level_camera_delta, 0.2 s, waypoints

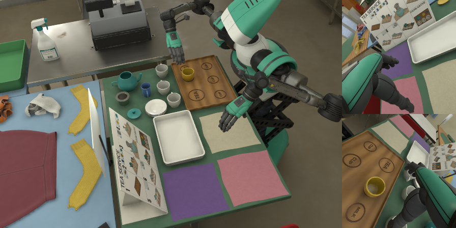R -44 1126 1482, 1 100 -1, 27 -1 -96, 96, tips 15 -36 108, 21 129 108, 4 129 110, -12 126 108, -30 120 89. L 184 1069 934, 0 100 -1, 90 0 43, 96, tips 15 12 123, 21 -106 124, 4 -106 125, -13 -107 122, -28 -104 102. Base. Camera 1282, -5 73 68, 100 7 0

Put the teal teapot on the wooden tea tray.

Rt500499498i500501499m500501499r500504497l499505495 L500500500 B500500500
